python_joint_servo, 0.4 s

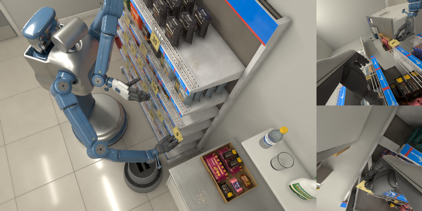R joints 56 36 -95 60 -121 -67 26, 892 -221 929, 35 23 91, 51 77 -39, 0, tips 21 58 176, 33 73 177, 9 76 177, -14 61 80, -31 59 72. L joints 152 -9 -115 127 63 -89 62, 573 -77 1252, 73 65 -20, -67 74 -5, 136, tips 21 16 175, 30 -148 177, 6 -149 178, -18 -150 173, -40 -147 146. Torso joints 345. Camera 881 -805 2550, -12 44 -89, 94 33 4
right.servo_j([0.983, 0.625, -1.664, 1.040, -2.110, -1.166, 0.455])
right.gripper.move(0.000)
right.move_thumb(0.021, 0.058, 0.176)
right.move_index(0.033, 0.073, 0.177)
right.move_middle(0.009, 0.076, 0.177)
right.move_ring(-0.014, 0.061, 0.080)
right.move_little(-0.031, 0.059, 0.072)
left.servo_j([2.645, -0.152, -2.016, 2.220, 1.108, -1.560, 1.074])
left.gripper.move(0.136)
left.move_thumb(0.021, 0.016, 0.175)
left.move_index(0.030, -0.148, 0.177)
left.move_middle(0.006, -0.149, 0.178)
left.move_ring(-0.018, -0.150, 0.173)
left.move_little(-0.040, -0.147, 0.146)
torso.move(0.345)

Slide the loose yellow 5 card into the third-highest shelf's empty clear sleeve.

right.servo_j([1.016, 0.595, -1.696, 0.945, -2.191, -1.229, 0.485])
right.gripper.move(0.001)
right.move_thumb(0.023, 0.073, 0.170)
right.move_index(0.031, 0.064, 0.174)
right.move_middle(0.008, 0.069, 0.174)
right.move_ring(-0.014, 0.062, 0.079)
right.move_little(-0.030, 0.059, 0.073)
